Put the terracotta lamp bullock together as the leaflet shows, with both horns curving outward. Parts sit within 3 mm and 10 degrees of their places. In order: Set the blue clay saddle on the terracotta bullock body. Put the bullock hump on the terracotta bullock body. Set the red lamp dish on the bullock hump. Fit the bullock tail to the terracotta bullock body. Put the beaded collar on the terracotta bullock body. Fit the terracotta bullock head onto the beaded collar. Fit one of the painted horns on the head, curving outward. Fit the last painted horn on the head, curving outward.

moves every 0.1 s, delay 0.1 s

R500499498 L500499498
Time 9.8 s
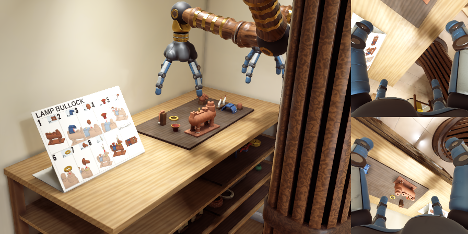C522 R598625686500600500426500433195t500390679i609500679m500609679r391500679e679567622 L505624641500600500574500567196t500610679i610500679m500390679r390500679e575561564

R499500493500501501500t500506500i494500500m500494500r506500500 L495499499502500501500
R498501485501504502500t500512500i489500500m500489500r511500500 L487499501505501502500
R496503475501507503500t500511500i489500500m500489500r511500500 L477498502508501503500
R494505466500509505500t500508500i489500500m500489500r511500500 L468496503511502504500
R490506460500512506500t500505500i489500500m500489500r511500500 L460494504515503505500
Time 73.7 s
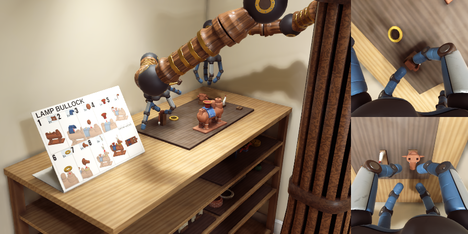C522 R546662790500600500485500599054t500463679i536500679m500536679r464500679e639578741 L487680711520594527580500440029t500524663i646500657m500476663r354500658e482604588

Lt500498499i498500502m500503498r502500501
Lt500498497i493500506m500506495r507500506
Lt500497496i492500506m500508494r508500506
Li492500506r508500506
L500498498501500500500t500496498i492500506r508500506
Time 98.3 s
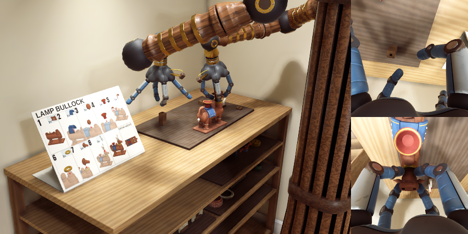C522 R552659717521596520493481598042t500470677i529500677m501531678r467499678e633574742 L484662694500600500532500405053t500536666i644500659m500464666r354500658e469582591

R501481500t500493502i509500502r494501501e498489504
R500471499i505500501e494472509
R501466502499499501500t500498500e496464511
R503465507498498502500m500501500e507471510
R506473516495496505500e525484509
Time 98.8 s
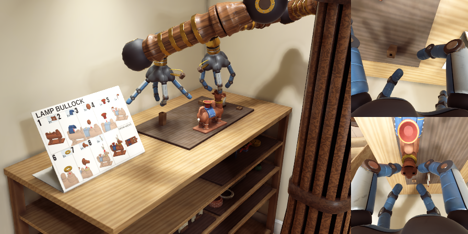C522 R552646718519596520492481598059t500460679i540500679m500539678r460500679e633564745 L484662694500600500532500405053t500536666i644500659m500464666r354500658e469582591

R509486527491492507500e541493508
R511497534489490509500
R511505533489490509500
R509507526490492507500e536520495
R505504519493494505500e523516495
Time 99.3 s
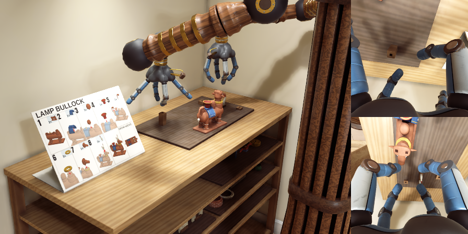C522 R557643732504600505478496598060t500460679i540500679m500540678r460500679e654561748 L484662694500600500532500405053t500536666i644500659m500464666r354500658e469582591

R503502510497497503500
R501500503
hold
hold
hold
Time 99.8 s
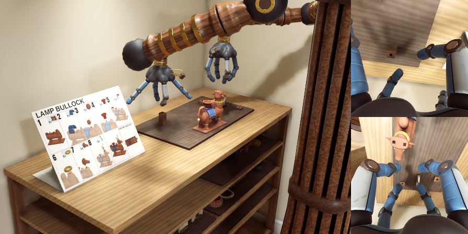C522 R557644736500600500474500597060t500460679i540500679m500540678r460500679e661565747 L484662694500600500532500405053t500536666i644500659m500464666r354500658e469582591

Rt500496502i506500502m500504502r494500502
Rt500480506i521500505m500520506r479500505
Rt500455506i571500499m500545506r429500499
Rt500446500i582500488m500556500r418500488
Rt500454494i567500480m500549494r433500480
Rt500476494
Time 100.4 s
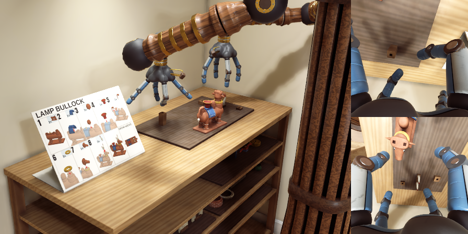C522 R557644736500600500475500597146t500416685i602500682m500581686r397500682e661565747 L484662694500600500532500405053t500536666i644500659m500464666r354500658e469582591

Rt500489497i516500489r484500489
Rt500496499i513500491r487500490
hold
R500499499t500507500i507500495m500498500r493500494
R501499501t500513500m500492500
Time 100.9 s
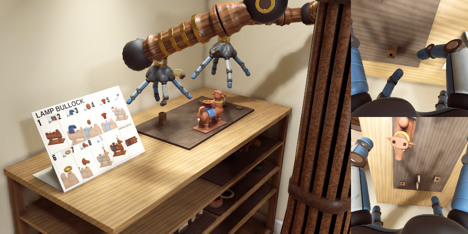C522 R557644736500600500475500597195t500390679i644500660m500610679r357500660e661565747 L484662694500600500532500405053t500536666i644500659m500464666r354500658e469582591

R501500502500499500500t500511500m500489500r498500499
R501500503t500508499m500489499
R502500503500499500500t500505499m500490499
R502500503500499500500t500505500m500489500
R502500504500498500500t500505500m500488500
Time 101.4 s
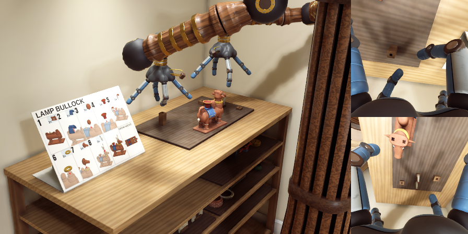C522 R558644738500600500473500596169t500406679i646500658m500594679r353500657e662565747 L484662694500600500532500405053t500536666i644500659m500464666r354500658e469582591

R502501505500498500500t500507500m500488500
R502502506500498500500t500508500m500488500
R502502507500497500500t500508500m500488500
R502502508500497500500t500507500m500488500
R503503508500497500500t500507500m500488500
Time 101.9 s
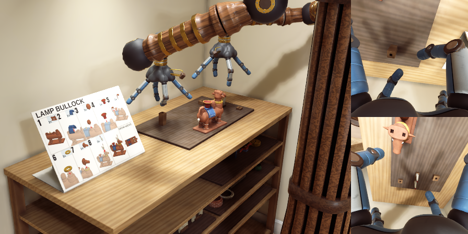C522 R559645742500600500469500595140t500416679i646500657m500576679r354500657e663565747 L484662694500600500532500405053t500536666i644500659m500464666r354500658e469582591

R503503508500497501500t500508500m500488500
R503504509501496501500t500509500m500488500
R503505510501495500500t500508500m500488500
R503506510500495500500t500511500m500488500e497498501
R503506511500495500500t500512500m500488500
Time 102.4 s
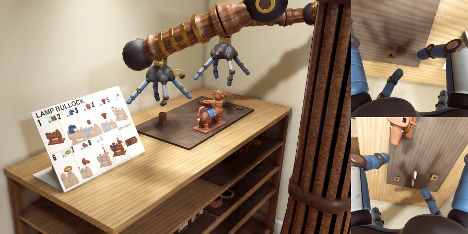C522 R560648747500600500462500593109t500429679i646500657m500558679r354500657e664565747 L484662694500600500532500405053t500536666i644500659m500464666r354500658e469582591

R504507512501495500500t500512500m500488495
R504507512501495500500t500512500m500488490
R504507511500495500500t500512500m500489488
R504507512500495500500t500512497m500488489
R503508512500495500500t500512491m500489493
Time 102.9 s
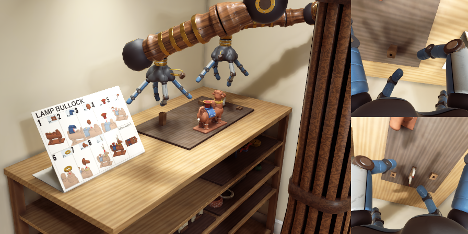C522 R562652754500600500453500588070t500449679i646500657m500538669r354500657e665565747 L484662694500600500532500405053t500536666i644500659m500464666r354500658e469582591

R503509512501495500500t500510489m500490497
R504509512501494500500t500511488
R504509512500494500500t500512493m500496500
R504509511500495500500t500509496e496501500
R504510511501496500500t500506499e496501500
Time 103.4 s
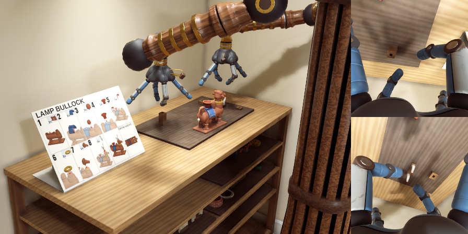C522 R564657762500600500444501583037t500468664i646500657m500525663r354500657e665566746 L484662694500600500532500405053t500536666i644500659m500464666r354500658e469582591

R503510512501496500500t500504500m500499500e495501500
R503510511500496501500t500496501m500499499
R503509511500496500500t500502500m500499500
R504510510501496500500
R503510510501497500500t500504499
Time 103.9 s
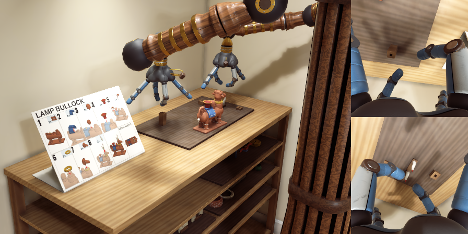C522 R566663769500600499437501578032t500472664i646500657m500524663r354500657e665567746 L484662694500600500532500405053t500536666i644500659m500464666r354500658e469582591

R503510510500497500500
R503510509
R503511508501498500500
R502511508
R502510508501498500500
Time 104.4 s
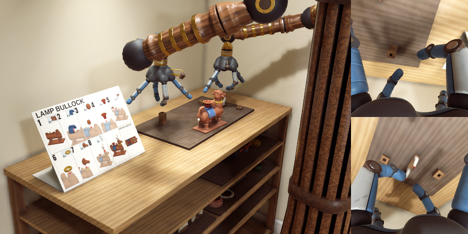C522 R567670775500600500433501575028t500476663i646500657m500523663r354500657e664570745 L484662694500600500532500405053t500536666i644500659m500464666r354500658e469582591

R502510506
R502510505500499501500
R501511503
R501511501e492504499
R500511499
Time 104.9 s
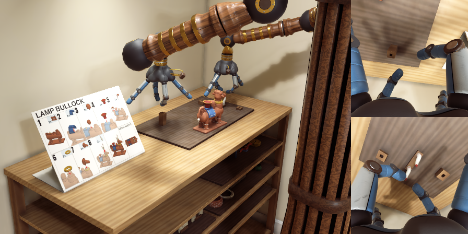C522 R568676779500600499432500573028t500476663i646500657m500523663r354500657e662573744 L484662694500600500532500405053t500536666i644500659m500464666r354500658e469582591

R501510500
R501511499
R501510500
R500509500
R500508499
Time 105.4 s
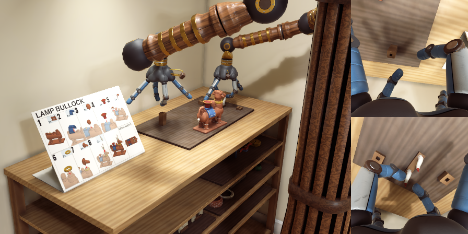C522 R568683779500600500432500573028t500476663i646500657m500523663r354500658e661576743 L484662694500600500532500405053t500536666i644500659m500464666r354500658e469582591

R500507498
R500507498
R500507499
R500507499
R500505499
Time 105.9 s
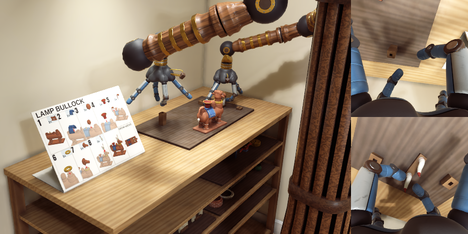C522 R568688779500600500432500573028t500476663i646500657m500523663r354500658e659579742 L484662694500600500532500405053t500536666i644500659m500464666r354500658e469582591

R501503498
R501502498
R500503499
R500503499
R500502498
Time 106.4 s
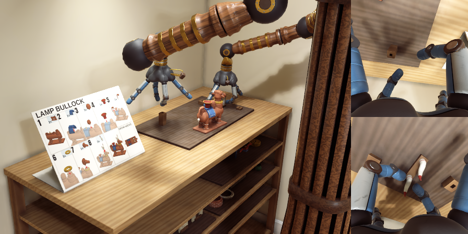C522 R568691779500600500432500573028t500476663i646500657m500523663r354500658e658580741 L484662694500600500532500405053t500536666i644500659m500464666r354500658e469582591

R500501498
hold
hold
hold
R501501499t500506500m500494500
R501502499501499499500t500511500m500489500e492499501
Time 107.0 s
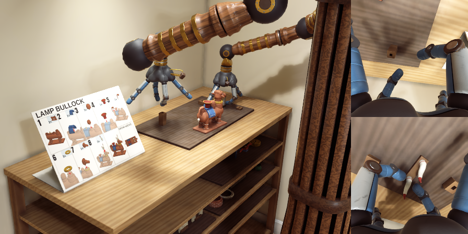C522 R568692779500600500432500573028t500476663i646500657m500523663r354500658e658581741 L484662694500600500532500405053t500536666i644500659m500464666r354500658e469582591

R500502499t500502499i499500501m500497498r501500501e492498501
R500499499500500500500t500501500i500499500m500498500r501500500
Rt500501500m500499500
Rt500504499i499500501m500496499
Rt500502500i500501500m500498500r496500497
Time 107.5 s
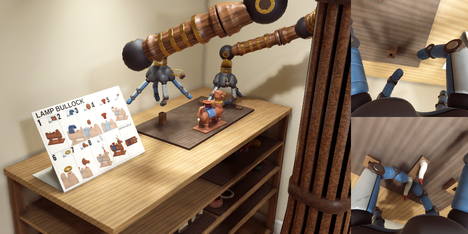C522 R568693779500600500431500573014t500483663i646500658m500517663r358500661e657580741 L484662694500600500532500405053t500536666i644500659m500464666r354500658e469582591

Rm500499500
Rt500502498i498500502m500496497r496500497
R500498499t500504497i493500506m500493495r502500502
R500493499t500505496m500492494r508500506
R500486499i492500506m500493496r508500507
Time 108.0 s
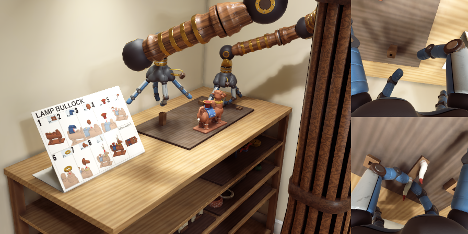C522 R568692779500600500431500573009t500485662i643500660m500514662r357500660e657580741 L484662694500600500532500405053t500536666i644500659m500464666r354500658e469582591

R500477498i492500506r508500506
R500470498500498500500i492500506r508500506
R499466496500494500500i492500505r508500505e503482507
R498465492500489500500i492500505r506500504e502479508
R497466488500484500500i493500504r504500502e501480507
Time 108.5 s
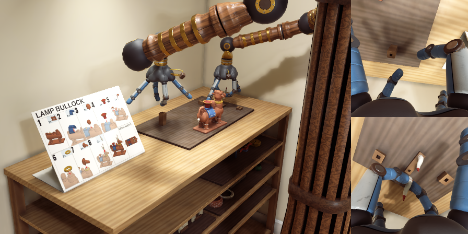C522 R568680779500600500428500570008t500485662i631500670m500513662r370500670e661574744 L484662694500600500532500405053t500536666i644500659m500464666r354500658e469582591

R496468484499482500500i493500504r504500502
R495470480499482499500
R494471478500481499500i495500502r505500502
R493473475500481500500t500505497r505500502
R493475474499482500500i497500501r505500502e495484505
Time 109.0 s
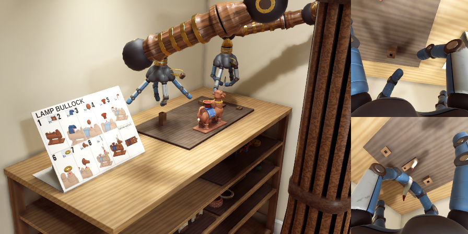C522 R566663770500600501409500542008t500485662i621500675m500513662r377500674e664564747 L484662694500600500532500405053t500536666i644500659m500464666r354500658e469582591

R493477472499482499500i496500502r505500502
R492478472500481499500
R491481470500481500500
R491482469499481500500
R492483469499482500500e488489503
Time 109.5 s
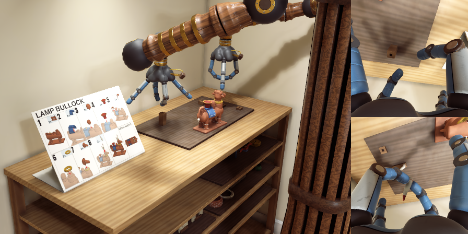C522 R561651756500600501400500508008t500486662i616500677m500513662r384500676e664556749 L484662694500600500532500405053t500536666i644500659m500464666r354500658e469582591

R492484469500482500500
R491487467500481500500
R491488466499481499500
R491490466499482499500
R490492466499482500500e482494501
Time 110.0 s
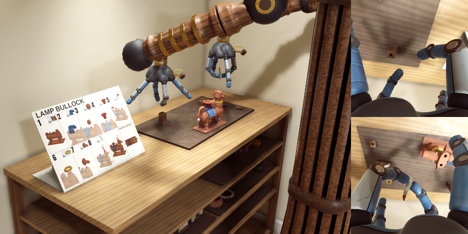C522 R557644739500600501404500472008t500486662i615500677m500513662r384500677e658551750 L484662694500600500532500405053t500536666i644500659m500464666r354500658e469582591

R490497465500481500500
R491501467500482500500
R493508472499485500500
R495514480499489500500
R498516489
